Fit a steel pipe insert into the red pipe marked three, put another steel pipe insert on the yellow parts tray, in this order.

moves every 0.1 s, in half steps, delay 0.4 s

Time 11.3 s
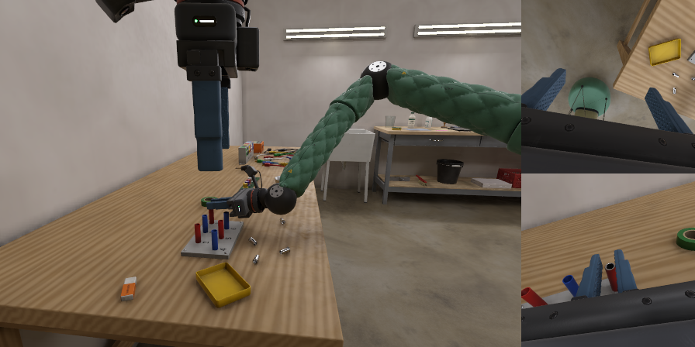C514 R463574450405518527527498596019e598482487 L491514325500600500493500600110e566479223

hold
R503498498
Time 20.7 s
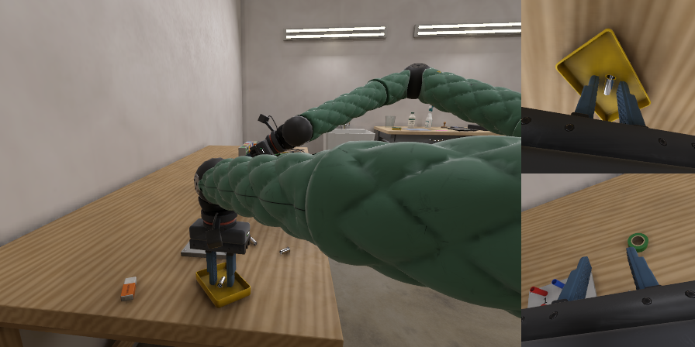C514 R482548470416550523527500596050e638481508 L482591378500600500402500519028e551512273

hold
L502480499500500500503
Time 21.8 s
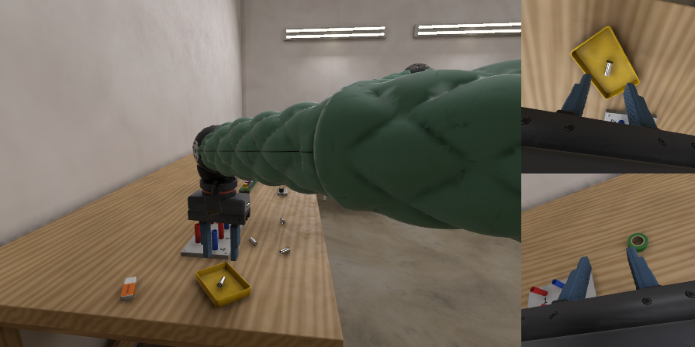C514 R482548470416550523527500596050e638481509 L482573378500600500402500519050e552503272

hold
hold
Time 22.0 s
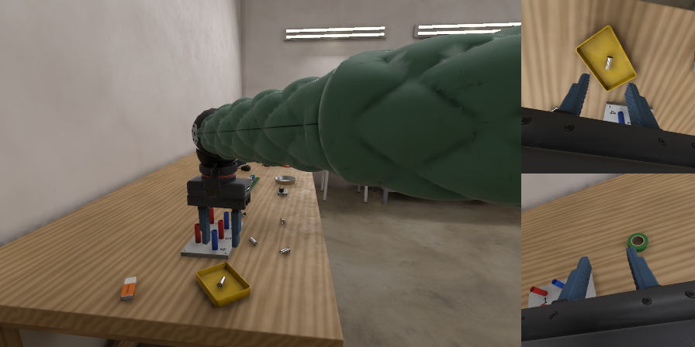C514 R482548470416550523527500596050e638481508 L482568378500600500402500519050e553500272

hold
hold
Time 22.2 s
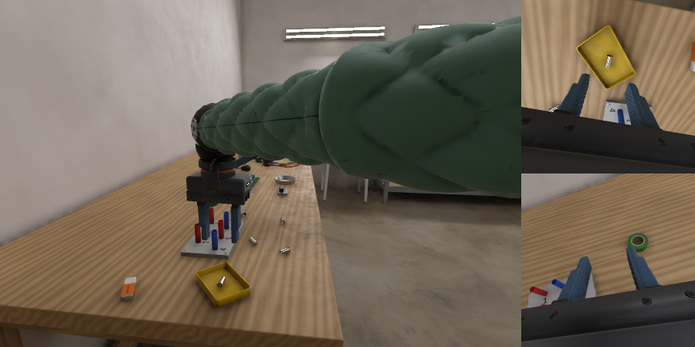C514 R482548470416550523527500596050e638481508 L482566378500600500402500519050e553499272

hold
hold
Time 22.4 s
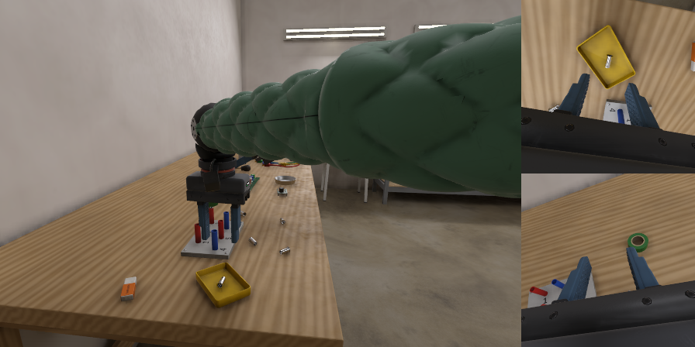C514 R482548470416550523527500596050e638481508 L482566378500600500402500519050e553499272

hold
hold
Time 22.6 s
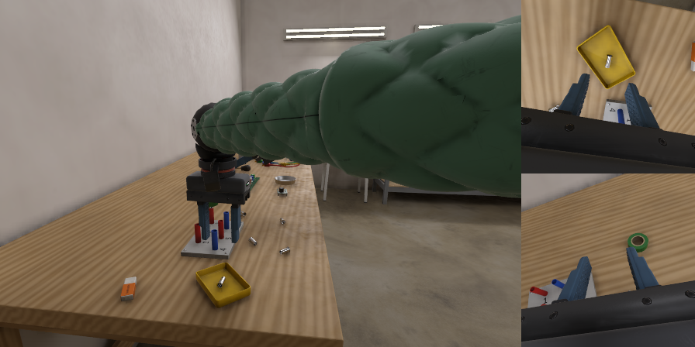C514 R482548470416550523527500596050e638481508 L482566378500600500402500519050e553499272

hold
hold
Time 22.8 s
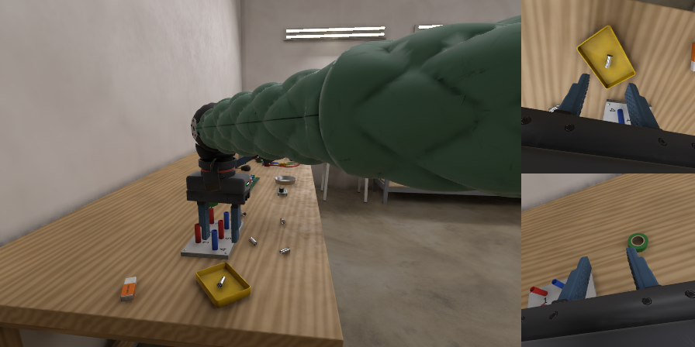C514 R482548470416550523527500596050e638481508 L482566378500600500402500519050e553499272

hold
hold
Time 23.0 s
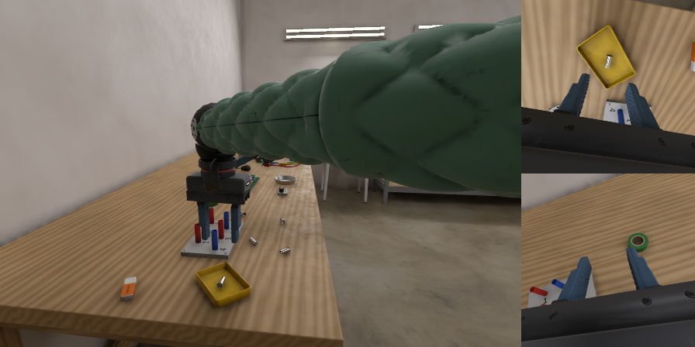C514 R482548470416550523527500596050e638481508 L482566378500600500402500519050e553499272

done
